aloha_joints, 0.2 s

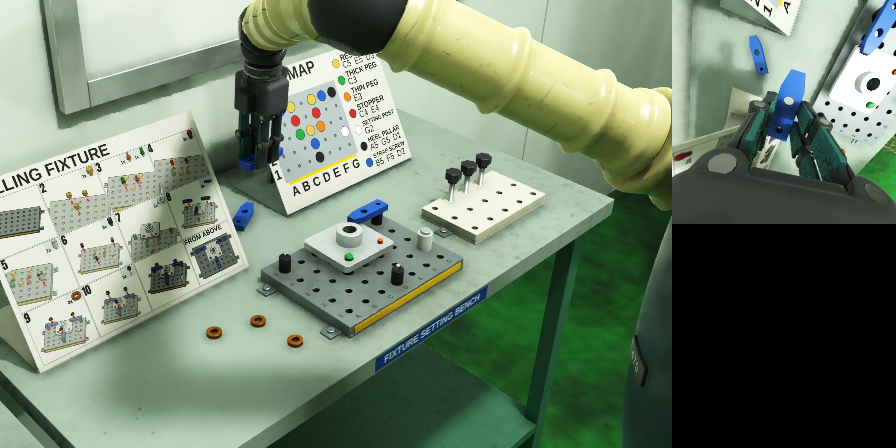R joints 117 -10 -60 94 65 -62 53, 728 -585 208, 7 -5 -100, -81 58 -8, 28. Torso joints 700. Camera 488 776 913, 6 -85 -53, -100 -9 3
[2.049, -0.174, -1.047, 1.648, 1.141, -1.079, 0.929, 0.25, 0.700]

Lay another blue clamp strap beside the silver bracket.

[2.109, -0.258, -0.995, 1.813, 1.182, -0.970, 0.897, 0.01, 0.700]
